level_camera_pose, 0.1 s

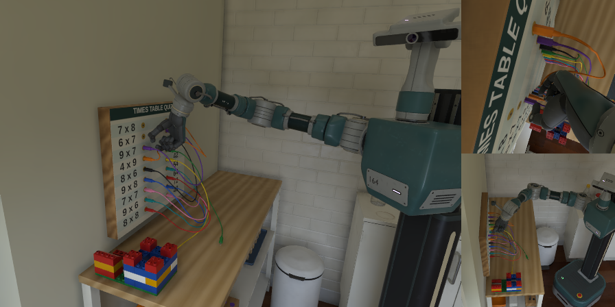R -237 209 822, -68 62 -39, 24 69 68, 10, tips 18 29 106, 17 65 108, 7 44 74, -10 40 66, -21 39 59. Base. Camera 511, 1 26 97, 100 -5 0
R441552456432562461524569568010t500500500i500500500m500500500r500500500l500500500 B500500500

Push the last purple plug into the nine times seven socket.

R453549452438567459517562576011
